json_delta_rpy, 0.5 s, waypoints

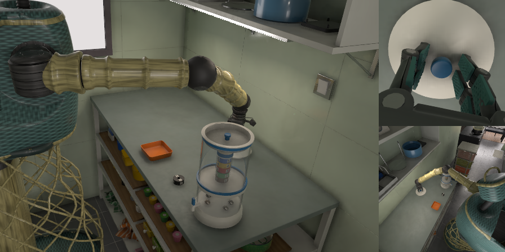R 910 -54 35, 0 0 -100, -61 -79 0, 51. Base. Camera 162 -1319 884, 33 82 -47, 94 -33 7

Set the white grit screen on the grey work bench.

{"arm": {"position": {"x": -0.7, "y": -1.9, "z": 0.0}, "rotation": {"roll": 0.0, "pitch": -0.3, "yaw": 0.1}}, "base": {"forward": 0.0, "left": 0.0, "turn_left": -0.1}}
